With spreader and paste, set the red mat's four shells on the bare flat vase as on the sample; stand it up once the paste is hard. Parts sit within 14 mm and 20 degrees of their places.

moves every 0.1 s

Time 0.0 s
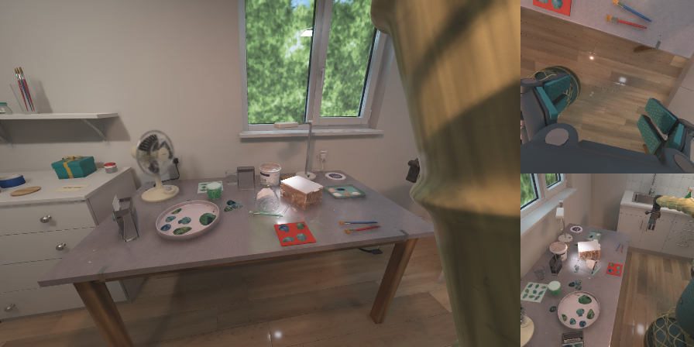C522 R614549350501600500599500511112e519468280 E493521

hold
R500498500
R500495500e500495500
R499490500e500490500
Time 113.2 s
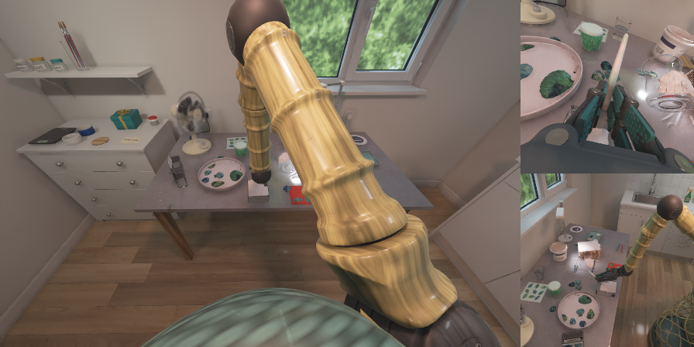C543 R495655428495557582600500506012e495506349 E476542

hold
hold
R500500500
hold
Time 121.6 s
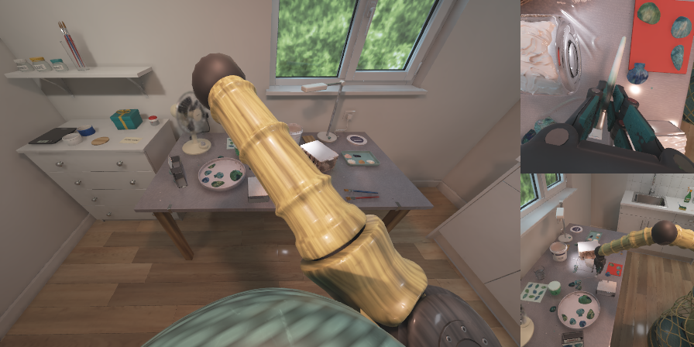C543 R525662433520598502479506402012e474528350 E476542

R506534506e513519518
R504529503e507519513
R503520503e504513508
R501514501
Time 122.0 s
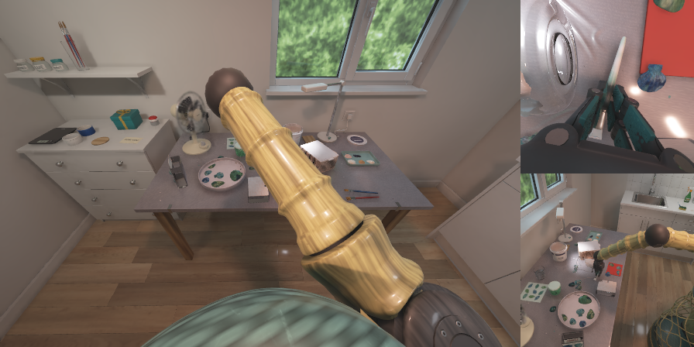C543 R527675435520598502479506402012e478535356 E476542

R500511500
R500507499
hold
hold
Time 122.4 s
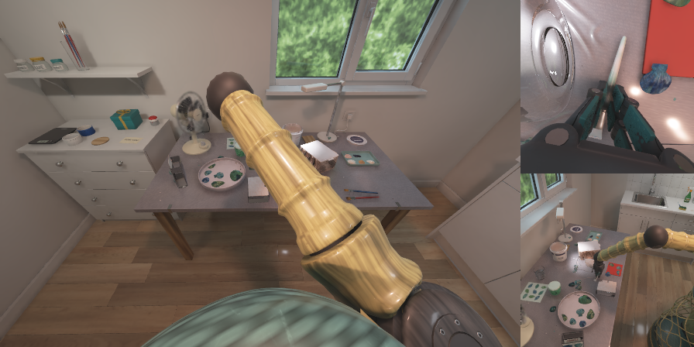C543 R527678435521598502479507402012e478538357 E476542

R500500500500500501513
hold
hold
hold
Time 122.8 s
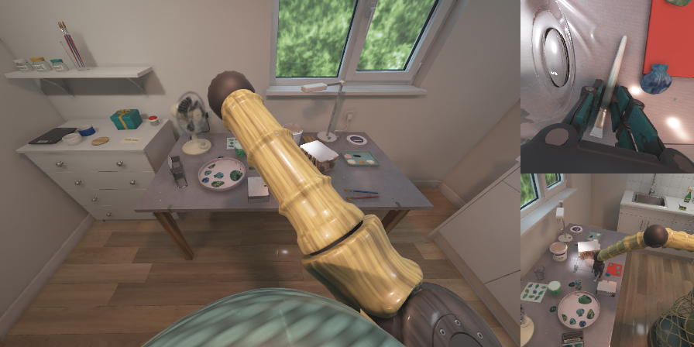C543 R527678436520598502479506402025e479537358 E476542

hold
hold
R500499500
R500493499
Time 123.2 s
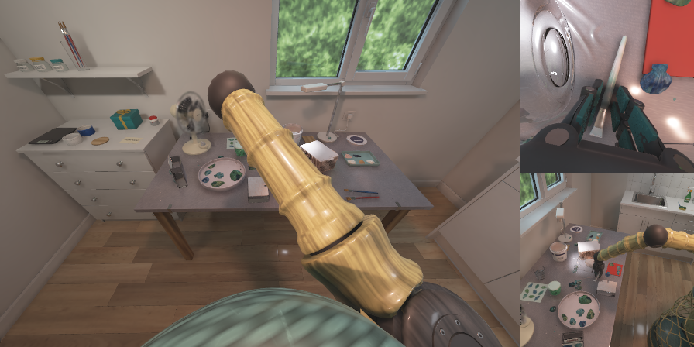C543 R527678435520598502479506402026e479537358 E476542

R500485497
R502482488499497504500
R505484478498493509500
R510488469498490512500
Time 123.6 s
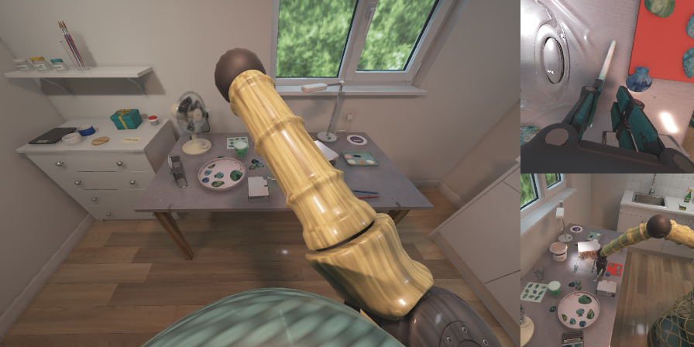C543 R528671429511599502486504401026e485527357 E476542

R511492462497487514500
R507496466497489510500
R504500475498492504500
R500502486
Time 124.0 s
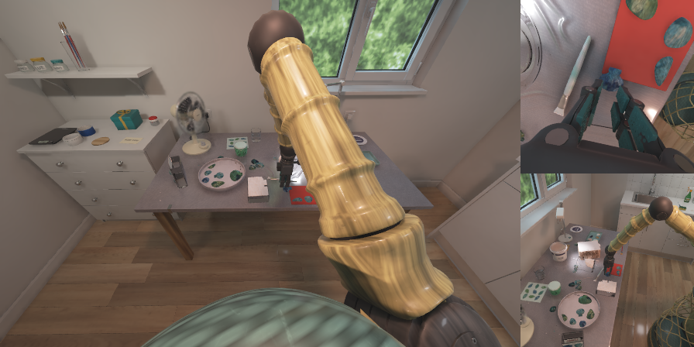C543 R531670416500600500500500400026e504512357 E476542

hold
R501500500500500500500
hold
R500500500
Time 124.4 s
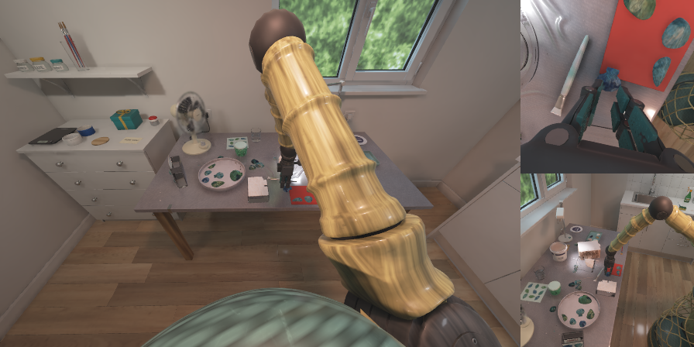C543 R531671416500600500500500400026e505512357 E476542

R499500500500500500534
R500504500
R501509501
R500511502
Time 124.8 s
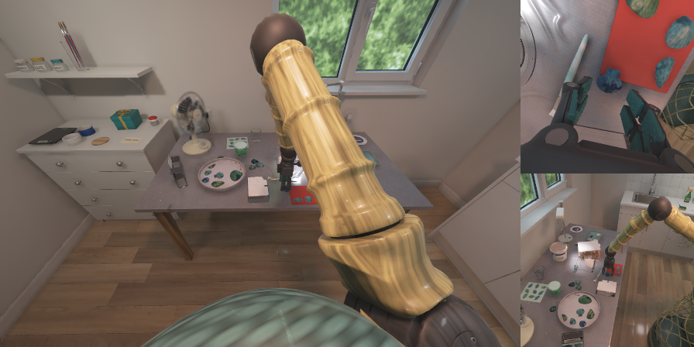C543 R531673416500600500500500400060e505513359 E476542

R499512501
R500513500
R500514500
R500512500
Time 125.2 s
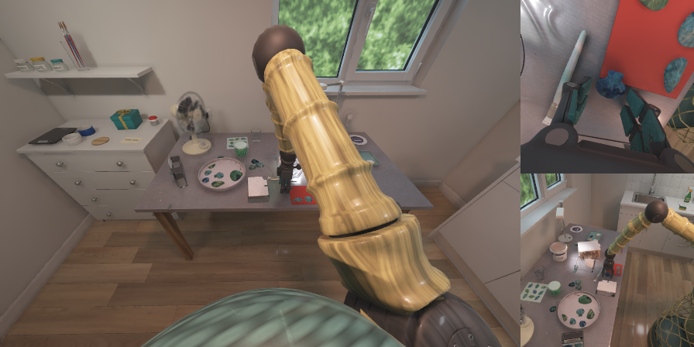C543 R531678417500600500500500400060e506517361 E476542

R500509500
hold
R500502499
hold
